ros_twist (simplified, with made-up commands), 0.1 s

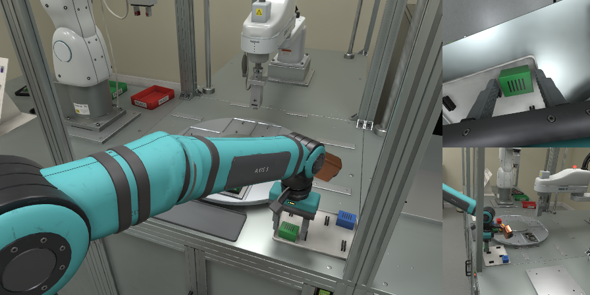R 538 -477 28, 0 0 -100, 45 89 0, 58. Base. Camera -47 -308 647, 84 0 -54, 0 -100 0

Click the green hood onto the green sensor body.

twist: {linear: {x: 0.000, y: 0.000, z: 0.000}, angular: {x: 0.00, y: 0.00, z: 0.00}}
gripper: {position: 0.032}
cmd_vel: {linear: {x: 0.000, y: 0.000}, angular: {z: 0.00}}
